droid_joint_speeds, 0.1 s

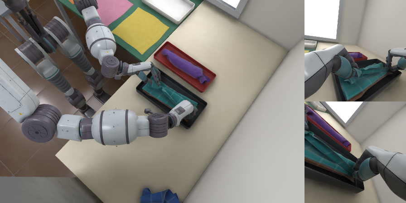R joints 49 11 -55 68 73 -40 -58, 734 178 47, 27 26 -93, 15 94 31, 0, tips 18 48 153, 29 61 154, 6 62 155. L joints -8 15 -26 115 -62 -72 127, 511 213 54, 77 5 -63, -19 -93 -30, 0, tips 18 -48 154, 29 -61 154, 6 -62 156. Torso joints 569. Base. Camera 784 -166 1047, -21 27 -94, 78 63 0

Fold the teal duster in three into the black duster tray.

[0.02, -0.02, -0.01, 0.01, -0.04, -0.01, 0.05, 1.00, 0.000, 0.000, 0.000, 0.000, 0.000, 0.000, 0.000, 0.000, 0.000, -0.01, 0.07, -0.01, 0.00, -0.04, 0.06, 0.00, 1.00, 0.000, 0.000, 0.000, 0.000, 0.000, 0.000, 0.000, 0.000, 0.000, 0.000, 0.000, 0.000, 0.00]
